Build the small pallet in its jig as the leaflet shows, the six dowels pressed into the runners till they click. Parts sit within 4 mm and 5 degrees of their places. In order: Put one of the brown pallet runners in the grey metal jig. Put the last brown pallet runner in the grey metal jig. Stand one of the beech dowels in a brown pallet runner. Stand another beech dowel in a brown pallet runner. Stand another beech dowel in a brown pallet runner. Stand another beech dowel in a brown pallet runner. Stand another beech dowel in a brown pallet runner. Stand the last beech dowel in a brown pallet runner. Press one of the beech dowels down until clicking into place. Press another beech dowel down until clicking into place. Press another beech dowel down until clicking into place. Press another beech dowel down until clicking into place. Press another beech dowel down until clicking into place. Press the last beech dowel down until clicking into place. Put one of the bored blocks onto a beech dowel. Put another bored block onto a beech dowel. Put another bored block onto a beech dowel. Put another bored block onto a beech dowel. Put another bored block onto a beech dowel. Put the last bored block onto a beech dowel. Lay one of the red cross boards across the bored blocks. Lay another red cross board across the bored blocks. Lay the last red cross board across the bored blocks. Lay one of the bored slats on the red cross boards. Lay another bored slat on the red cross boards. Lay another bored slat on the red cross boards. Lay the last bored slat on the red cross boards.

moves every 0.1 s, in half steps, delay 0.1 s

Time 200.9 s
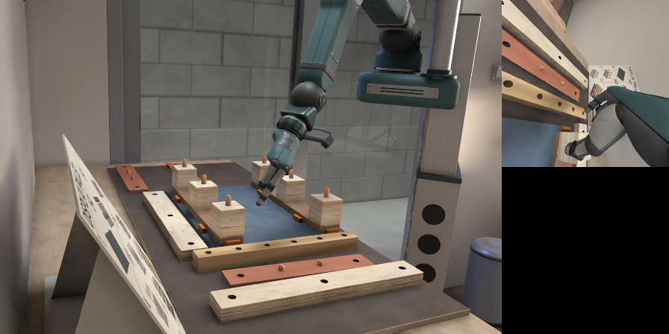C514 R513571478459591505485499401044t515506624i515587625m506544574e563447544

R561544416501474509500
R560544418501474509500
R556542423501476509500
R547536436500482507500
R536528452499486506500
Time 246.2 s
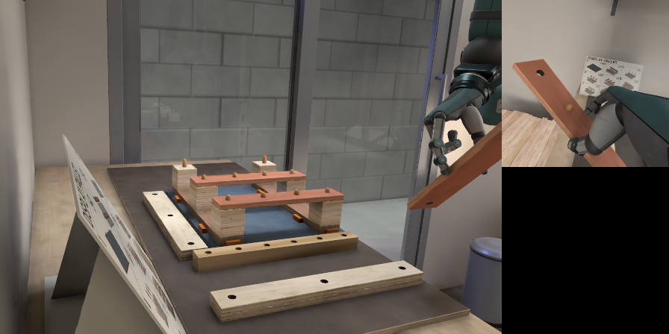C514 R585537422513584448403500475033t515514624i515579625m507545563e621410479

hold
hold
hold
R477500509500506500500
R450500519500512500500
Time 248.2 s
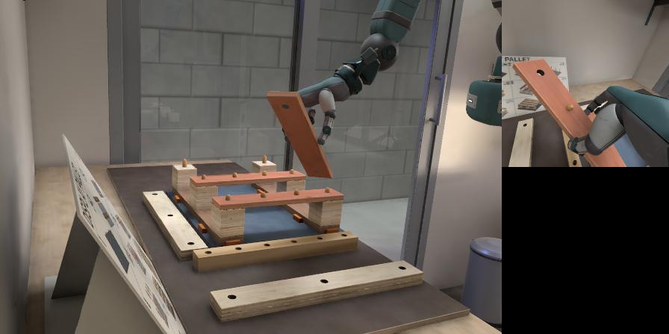C514 R528537475481585450407501537033t515514624i515579625m507545563e601414501

R458500611503524501500
R459500612501524502500
R461500613501524502500
R461498613500524500500
R464498614502522499500
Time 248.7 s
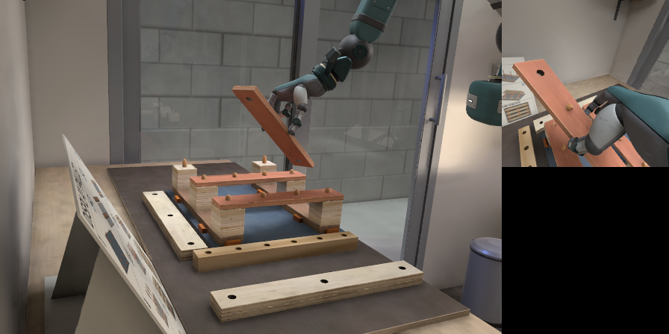C514 R517537502471585456417500555033t515514624i515579625m507545563e598415512

R464500614502522499500
R464500614502522499500
R466500613500520500500
R468500611501520502500
R469500613501520502500
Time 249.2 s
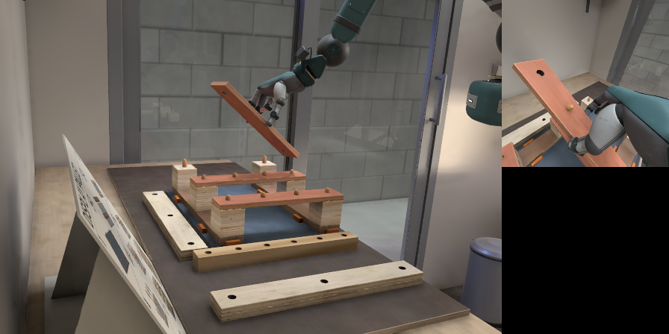C514 R507537530464585462429501570033t515514624i515579625m507545563e595419523

R469500613502518499500
R471498614502518499500
R473498613501518502500
R474500614501518502500
R476502613502516499500
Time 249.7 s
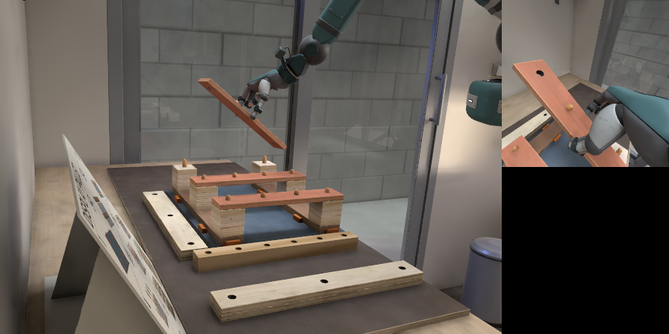C514 R499537558458585469441501581033t515514624i515579625m507545563e592424535

R479508607502514499500
R484518592501514502500
R491530562
R497538530500504500500
R501528509
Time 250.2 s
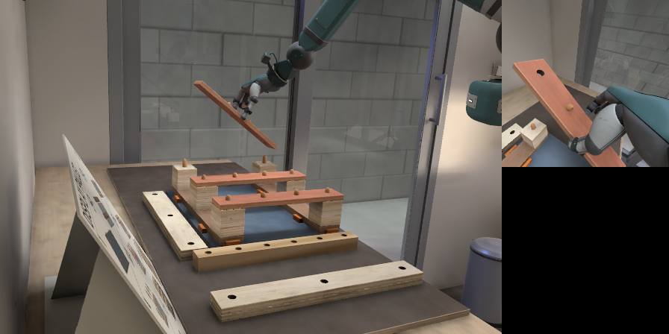C514 R494542580456586474450501586033t515514624i515579625m507545563e588433545

hold
R503500501501500502500
R503498501
hold
R500502500
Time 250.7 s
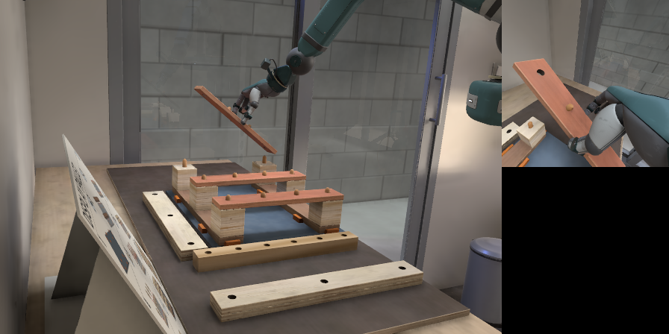C514 R494545581455586474450500587033t515514624i515579625m507545563e587435546

R501514494497500499500
R501524490497502499500
R502526492
R500522496498500501500
R498522497
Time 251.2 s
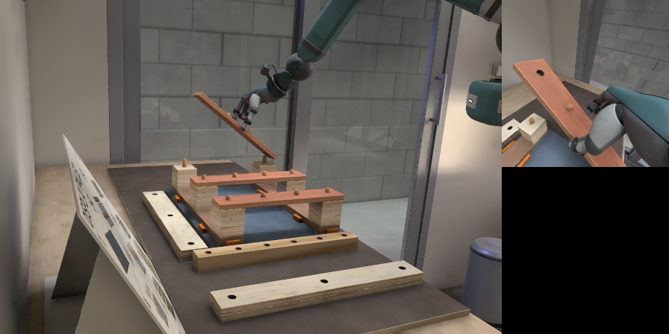C514 R494549579455585473451502587033t515514624i515579625m507545563e586437546

R492528495498500501500
R482540490498500504500
R474550485497500507500
R476558484
R481556488498500504500
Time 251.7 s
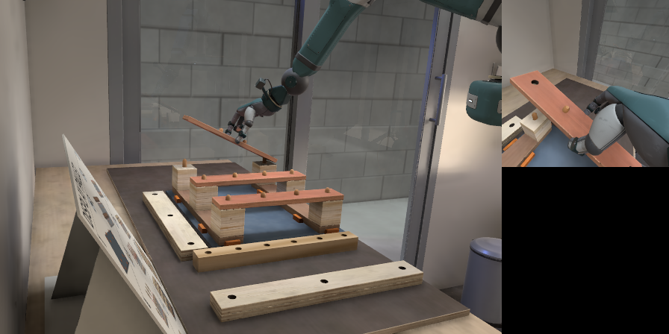C514 R490559577453584472451502587033t515514624i515579625m507545563e581445546

R489546493
R492534495499500503500
R498518497
hold
hold
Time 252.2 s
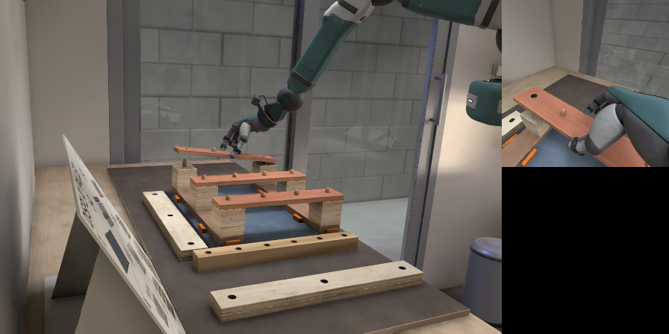C514 R488568575452583471451502587033t515514624i515579625m507545563e577455547

hold
R500492500499500503500
R500490500500502504500
R500500500500500504500
R496516498
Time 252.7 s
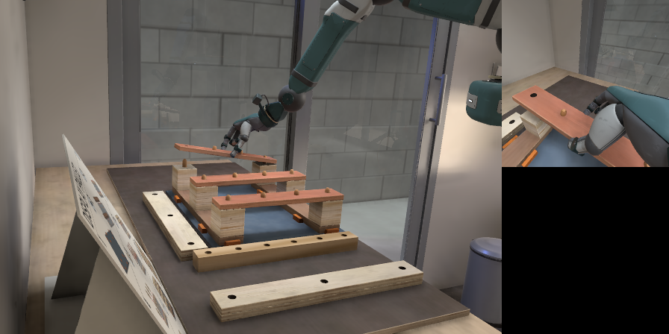C514 R488568575450582471451501587033t515514624i514579625m507545563e577454547

R496526498
R498528497498500501500
R499524498
R499520498
R500510500
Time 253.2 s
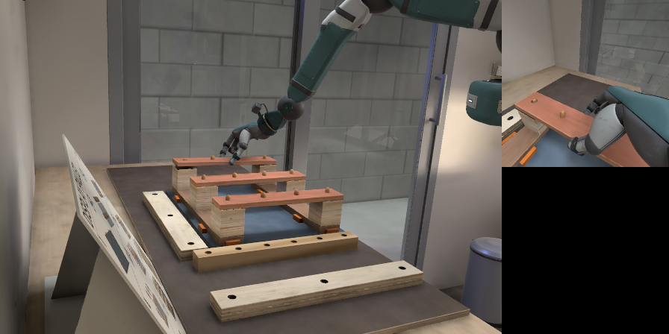C514 R487574575450581471451501587033t515514624i515578625m507545563e576459547

hold
hold
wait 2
R499502498500500500500t500511499i501490499
Rt500504500i500497500
Rt500499500i500501500
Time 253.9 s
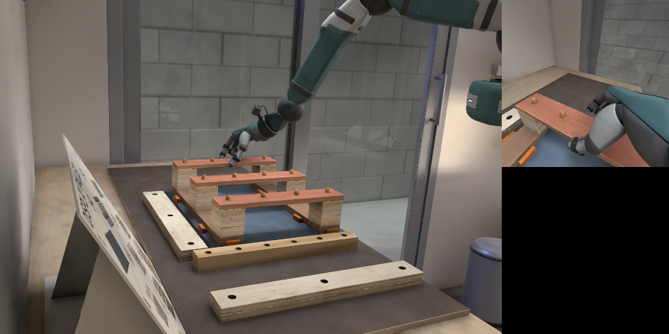C514 R487575575449581471451500587033t516513624i515579625m507545563e576460547

Rt500497500i500503500
Rt500495500i500505500
Rt500490500i501510500m500499505
Rt500494500i501508500m500499506
Ri500504500m500500506
R500494500m500500506
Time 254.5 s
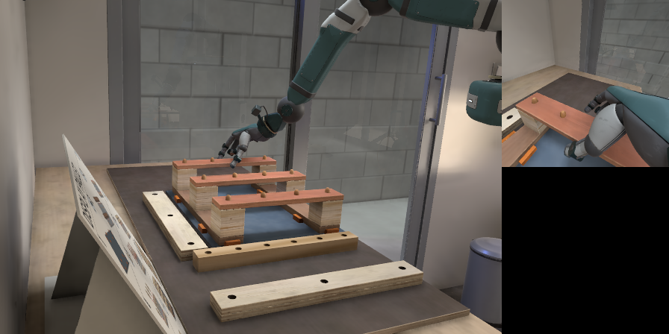C514 R487575575449581471451501587047t516504624i515589625m507544568e576461547

R502474499m500500505
R505452490502496499500
R516446462508488498500m500500502
R531456432516478495500
R540470412519472493500
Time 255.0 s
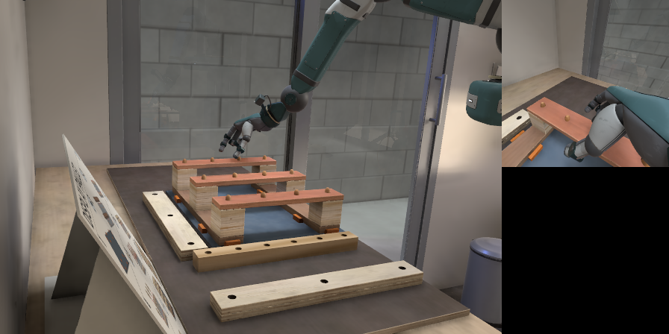C514 R490566570452583472446498584047t516504624i515589625m507544574e577453545

R542480404519468493500
R543488401519468493500
R543490401519466493500
R541492402520466495500
R541494402520466495500
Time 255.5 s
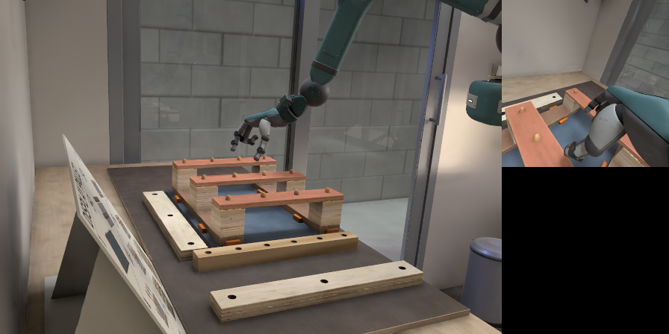C514 R502562546464590476425488565047t516504624i515589625m507544574e580440535

R540498405518466496500
R540498405518466496500
R538498406518466496500
R538498409518466496500
R539498410518466498500
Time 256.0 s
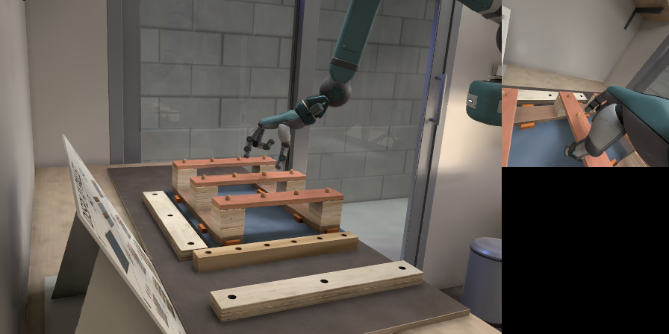C514 R512561524474595483409482536047t516504624i515589625m507544574e581434524

R540498412518466498500
R538498413516466499500
R538498413517466501500
R539500415517466501500
R538500416517464501500
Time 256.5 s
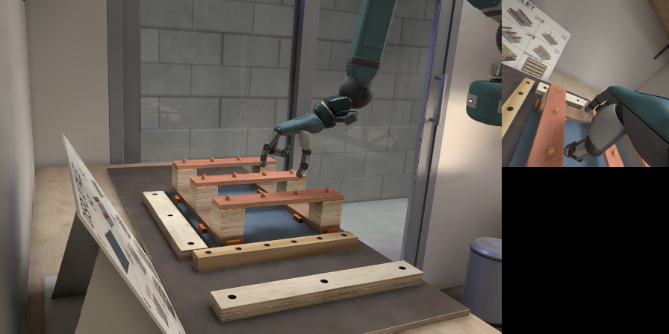C514 R523561502478597492402478504047t516504624i515589625m507544574e583431512

R538500416517464501500
R538500416515466502500
R539502418515466502500
R540504419515464502500
R540502419515464505500
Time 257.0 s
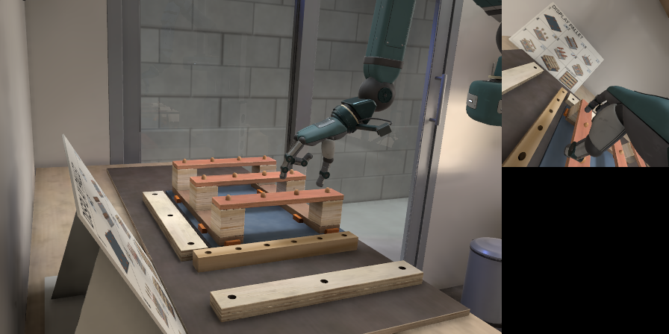C514 R532561482478597500407479470047t516504624i515589625m507544574e586429500

R538502420515466505500
R538502420515466505500
R539502422515464505500
R541502421514464508500
R541502421514464508500
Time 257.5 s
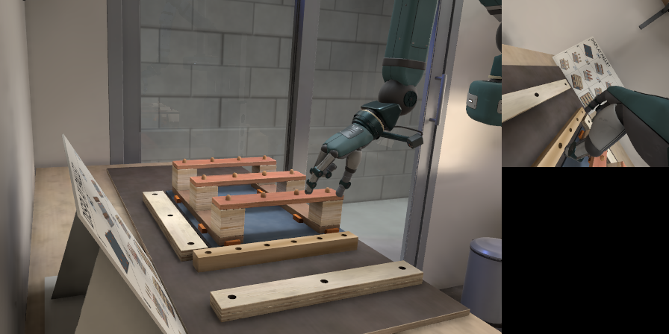C514 R541561463472596506423481440047t516504624i515589625m507544574e590429488

R541504421514466508500
R539504422514466508500
R541502421512466509500
R541502421512466509500
R542502423512464509500
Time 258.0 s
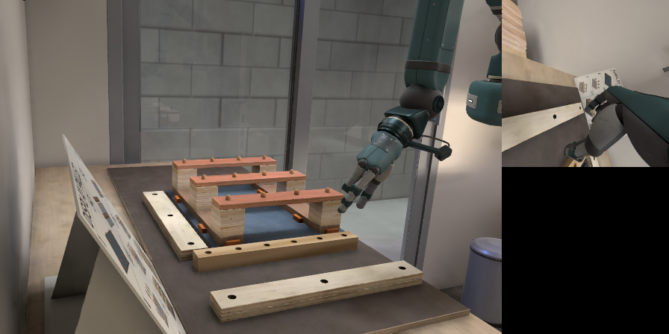C514 R551562444462592507447485417047t516504624i515589625m507544574e596430477

R542502423513464510500
R542502420512464512500
R542502420512466512500
R543504422510466513500
R543504422510466513500
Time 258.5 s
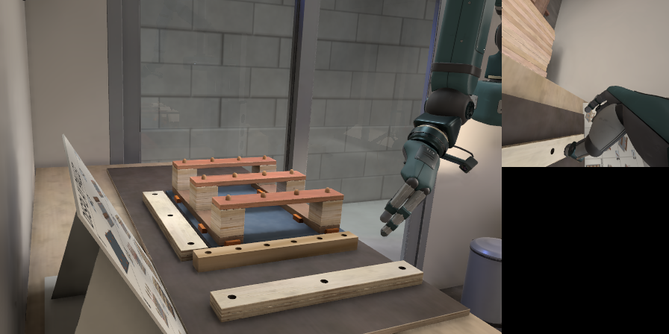C514 R560562424451587505477492403047t516504624i515589625m507544574e603431466

R544504423510468513500
R540502428509470511500
R533500442508476509500
R524500459504482507500
R514500477
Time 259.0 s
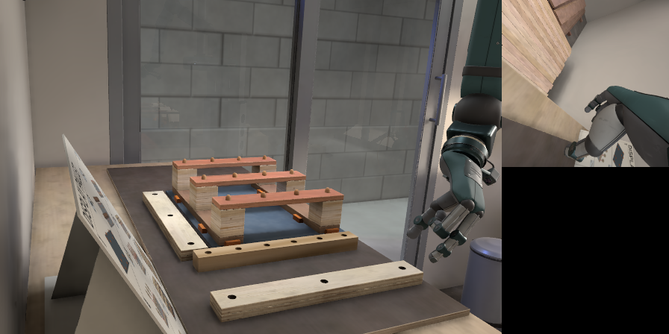C514 R569563406442582498503500400047t516504624i515589625m507544574e610434458

hold
R502500499500500500500
hold
hold
B500500495
B500500485
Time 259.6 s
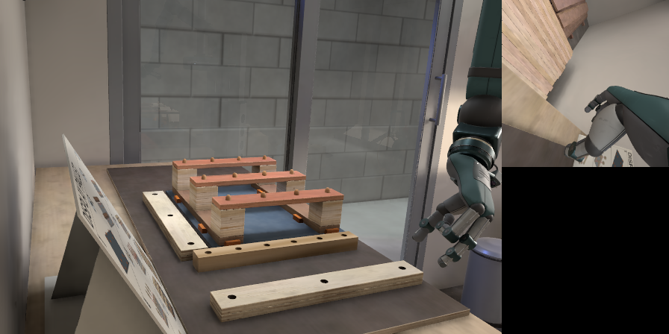C514 R570563405442581497505500400047t516504624i515589625m507544574e611434457

B500500472
R498500504 B500500460
B500500450
B500500441
R498498501 B500500433
